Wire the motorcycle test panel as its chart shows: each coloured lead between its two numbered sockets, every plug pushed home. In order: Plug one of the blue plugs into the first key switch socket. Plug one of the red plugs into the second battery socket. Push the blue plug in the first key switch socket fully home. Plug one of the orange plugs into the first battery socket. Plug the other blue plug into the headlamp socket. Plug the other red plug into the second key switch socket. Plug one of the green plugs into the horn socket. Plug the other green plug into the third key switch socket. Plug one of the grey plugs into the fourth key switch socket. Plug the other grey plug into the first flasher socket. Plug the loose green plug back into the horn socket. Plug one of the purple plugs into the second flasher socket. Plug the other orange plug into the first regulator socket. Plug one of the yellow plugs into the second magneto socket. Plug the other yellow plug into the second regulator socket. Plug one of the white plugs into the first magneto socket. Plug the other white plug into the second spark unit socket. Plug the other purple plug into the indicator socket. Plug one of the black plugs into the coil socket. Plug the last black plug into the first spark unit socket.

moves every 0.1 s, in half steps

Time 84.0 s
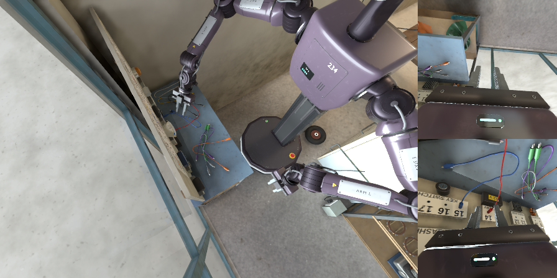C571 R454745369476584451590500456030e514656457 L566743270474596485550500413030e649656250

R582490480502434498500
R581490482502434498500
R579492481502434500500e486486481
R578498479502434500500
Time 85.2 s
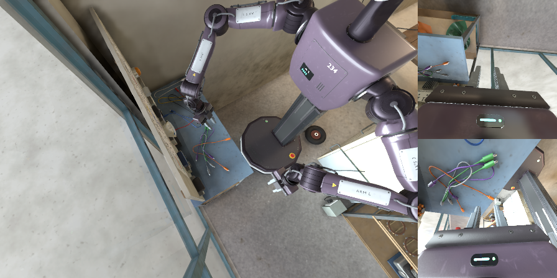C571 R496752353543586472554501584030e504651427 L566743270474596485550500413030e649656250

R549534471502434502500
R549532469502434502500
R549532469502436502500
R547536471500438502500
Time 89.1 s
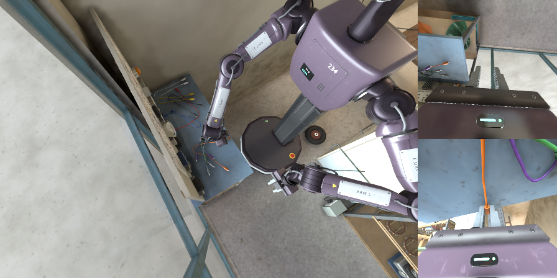C571 R518778343547587512475500597011e516666384 L566743270474596485550500413030e649656250

R492448498500516498500
R491444496499522494500
R489442494499526494500
R487432491501530494500
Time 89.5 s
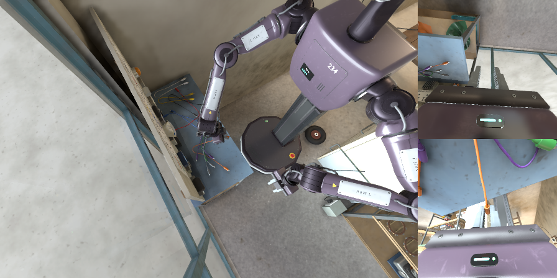C571 R515766341551586504490501600011e510660392 L566743270474596485550500413030e649656250

R486422491502532492500
R482406488500538492500
R478396485498544489500
R477392485496552489500
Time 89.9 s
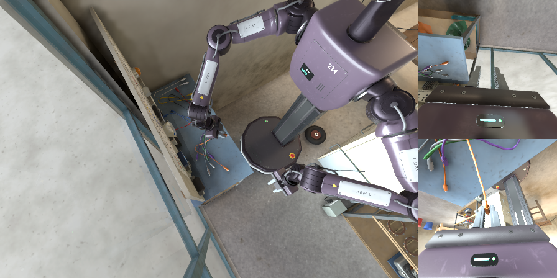C571 R511749338554584491515501599011e505653406 L566743270474596485550500413030e649656250

R475392483497558487500
R473390480495560487500
R475392481493558486500
R477394483490554488500
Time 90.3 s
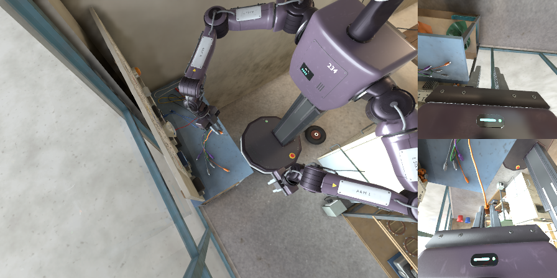C571 R504722333551577462560500580011e504651426 L566743270474596485550500413030e649656250

R478396485488552487500
R478396485488550489500
R480398486487548491500
R482396486486546491500
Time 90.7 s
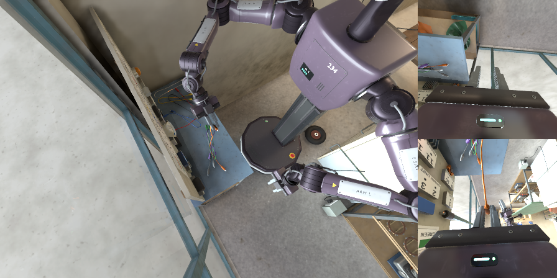C571 R499700330536570438586501551011e507651442 L566743270474596485550500413030e649656250

R484396491484544491500e520492553
R487398493481540492500
R489400494481536494500
R491404494480534496500
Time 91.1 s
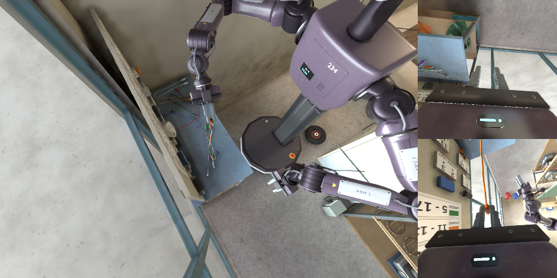C571 R496677328518558421598500522011e511649452 L566743270474596485550500413030e649656250

R491404494480534496500
R491404496480532498500
R493404496480530500500
R495404497479530502500e504484509
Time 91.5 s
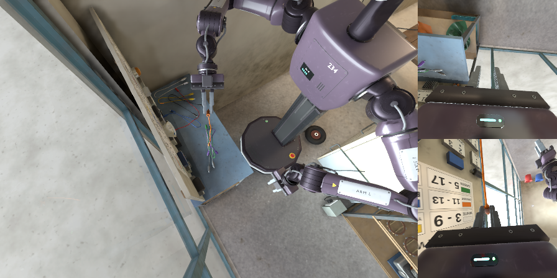C571 R494659327500547412600500500011e513648458 L566743270474596485550500413030e649656250

R495404497479530502500e501482504
R494406499479528502500e500484502
R496412499481526504500
R496420499483524505500
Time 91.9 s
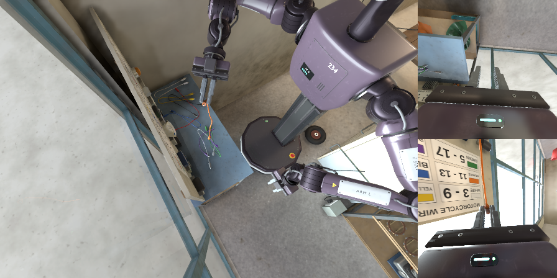C571 R492636326477531408597500476011e514644458 L566743270474596485550500413030e649656250

R496432499487522503500
R496442499489518504500
R498450500489516504500
R500454500491514504500
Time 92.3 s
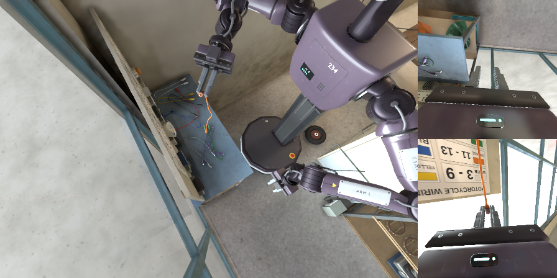C571 R491624325464523410593500463011e511641455 L566743270474596485550500413030e649656250

R500458500493512505500
R500468502493510503500
R502478502495508503500
R502488502
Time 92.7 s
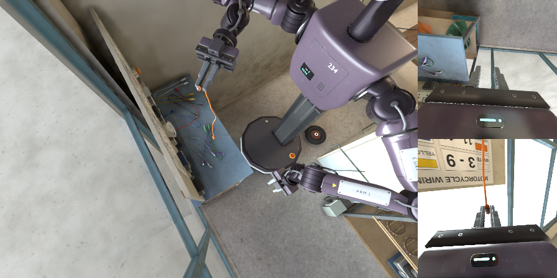C571 R490616325456517412589500455011e510639451 L566743270474596485550500413030e649656250

hold
hold
hold
hold
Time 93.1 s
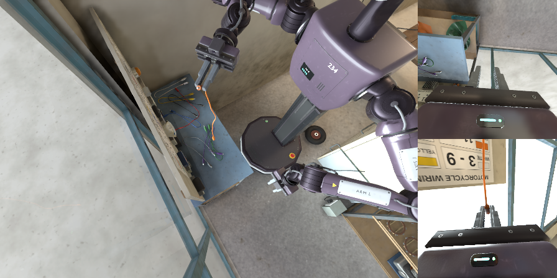C571 R490615325455516412589500454011e510639451 L566743270474596485550500413030e649656250

hold
R504500501
hold
hold
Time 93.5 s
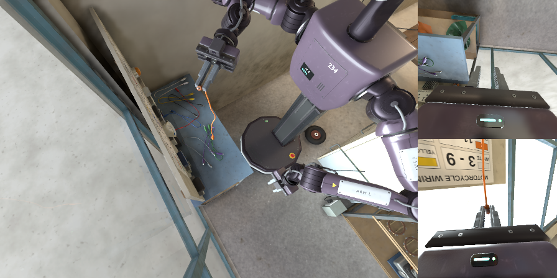C571 R490616325455516412589500454011e510639451 L566743270474596485550500413030e649656250

hold
hold
R502498502
hold
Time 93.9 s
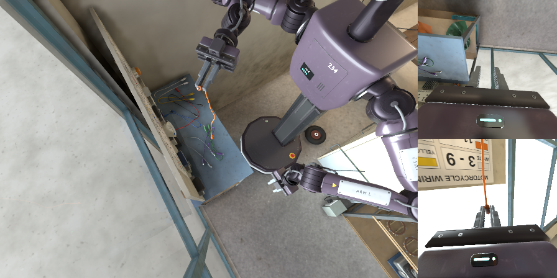C571 R490616325455517412589500454011e510639451 L566743270474596485550500413030e649656250

hold
hold
hold
hold
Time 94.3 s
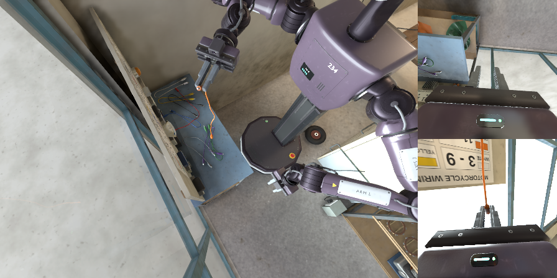C571 R490616325455517412589500454011e510639451 L566743270474596485550500413030e649656250

hold
hold
hold
hold
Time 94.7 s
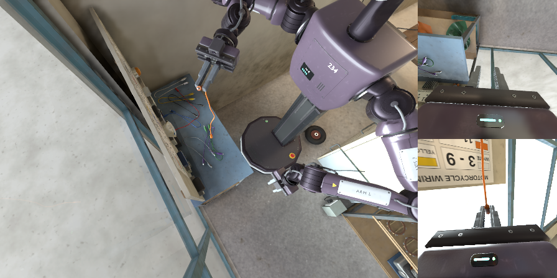C571 R490616325455517412589500454011e510639451 L566743270474596485550500413030e649656250

hold
hold
hold
hold
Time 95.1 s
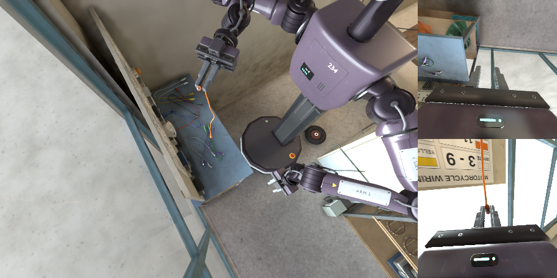C571 R490616325455517412589500454011e510639451 L566743270474596485550500413030e649656250

hold
B500501500
B500510500
B500524500
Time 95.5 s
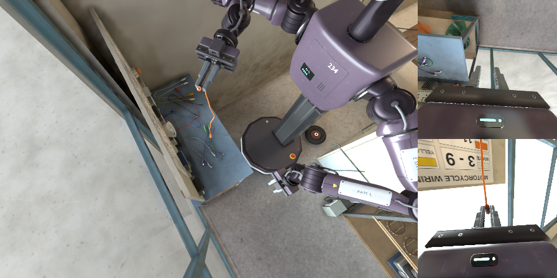C571 R491616324455516412589500454011e510639450 L566743269475596485550499413030e650656249

B500536500
B500539500
B500533500
B500519500
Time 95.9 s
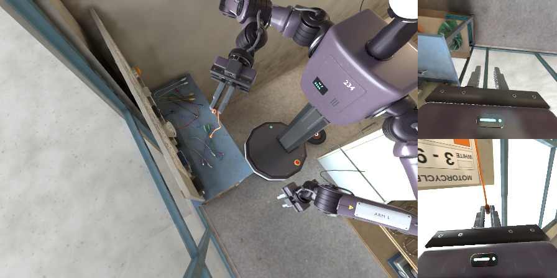C571 R500615308455517412589501454011e518638436 L575744254474596486550501413030e658656235

hold
hold
hold
hold
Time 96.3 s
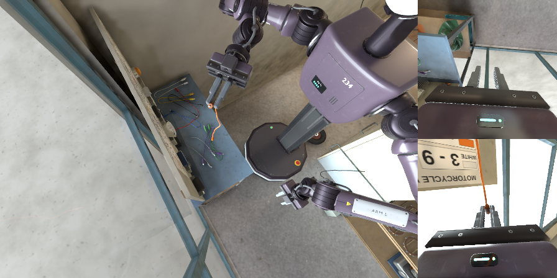C571 R497616312455516412589499454011e519639437 L573743257474595485549499413030e657656234

hold
hold
hold
hold
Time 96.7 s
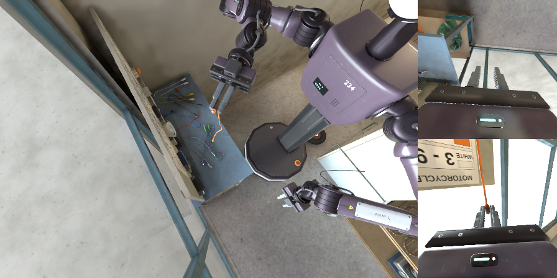C571 R500615308455517412589500454011e519639435 L575744254474596486550500413030e658656234

hold
hold
hold
hold
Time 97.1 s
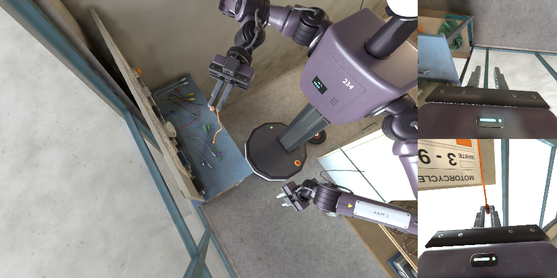C571 R499616309455516412589500454011e519639435 L575743255474596485550500413030e658656234

hold
hold
hold
hold
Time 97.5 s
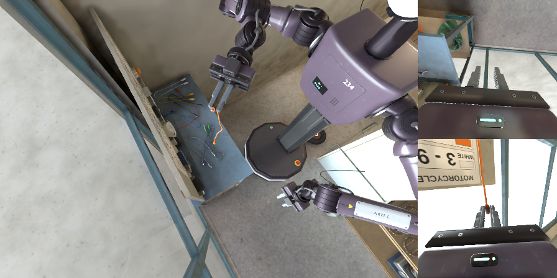C571 R499616309455517412589500454011e519639435 L575743254474596485550500413030e658656234

hold
hold
R505510503502502498500
R507524506503506496500
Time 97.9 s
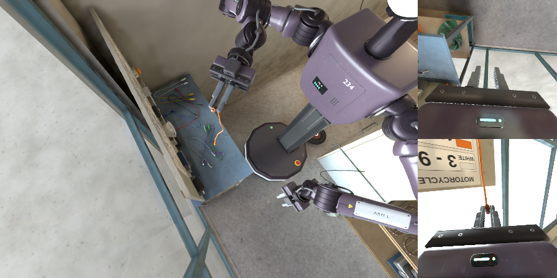C571 R499616309454517413589500454011e519639435 L575743255474596485550500413030e658656234

R509540508504508493500
R510552510506510491500
R512556513508512491500
R514558511508512491500
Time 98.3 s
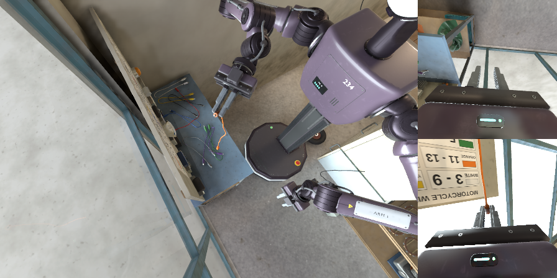C571 R501627311449524417585497447011e519640435 L575743255474596485550500413030e658656234

R514570513507512487500
R515584515509516486500e494508489
R516598520509518484500e495510487
R514610521510518480500e497514485
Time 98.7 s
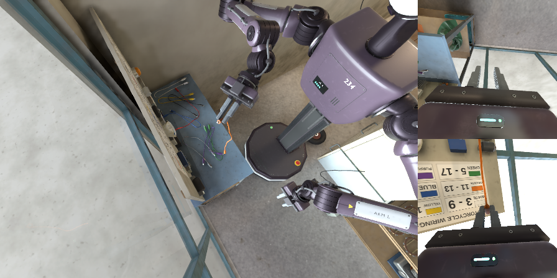C571 R505649314443536426576490436011e518642433 L575744255474596485550500413030e658655234

R505614526510516480500
R494608529508516479500
R485608534508514479500
R480604537508512481500
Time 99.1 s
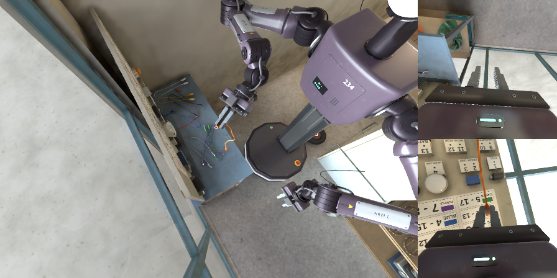C571 R502674320442550436566484427011e519649435 L575743254474596485550500413030e658656234

R478604538506510481500
R474602538504508480500
R463602540504506480500e532514543
R453598539504506480500e525508538
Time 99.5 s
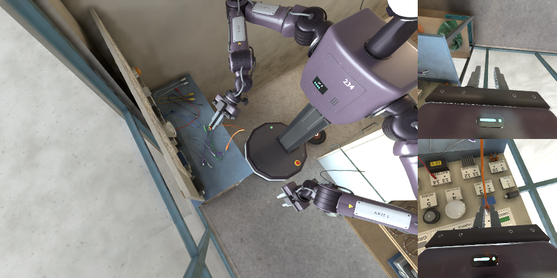C571 R496694327445560441560478423011e525654445 L575743255474596485550500413030e658656234

R445596540504502480500e521506529
R441596541504500482500
R439594539504502482500
R441596537502502482500
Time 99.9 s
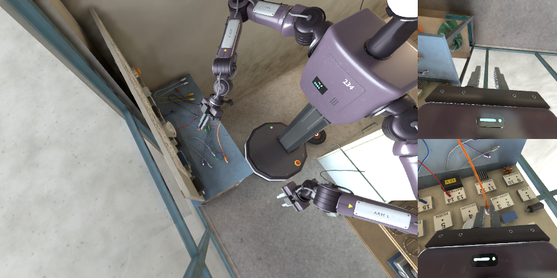C571 R481718337455570444554471421011e529656449 L575743255474596485550500413030e658656234

R444598534502500482500
R445596530502500482500
R444586523503500484500
R446578516503500486500
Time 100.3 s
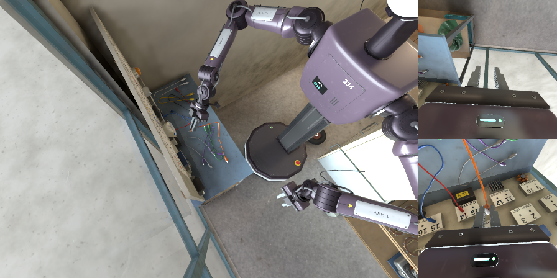C571 R468739342464576445550466420011e527662445 L575743255474596485550500413030e658656234

R451564509500500488500e481524455
R458556506500500488500e482520456
R466548507502500490500e482516456
R473548511502500492500
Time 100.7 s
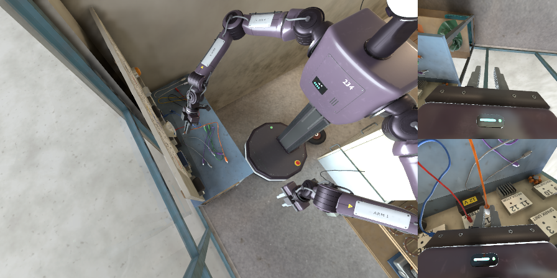C571 R459752344472579446547462420011e524666436 L575743255474596485550500413030e658656234

R474538507501500494500
R476528499501500494500
R481512494
R487502493
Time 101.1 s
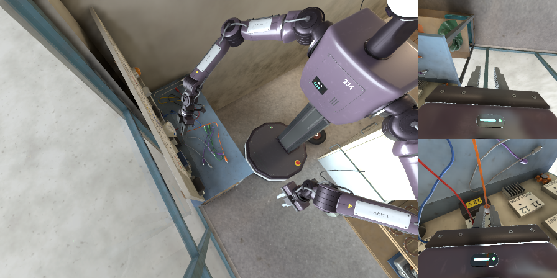C571 R454757344474580446546461420011e522669429 L575743255474596485550500413030e658656234

R495498497
hold
hold
R502498502
hold
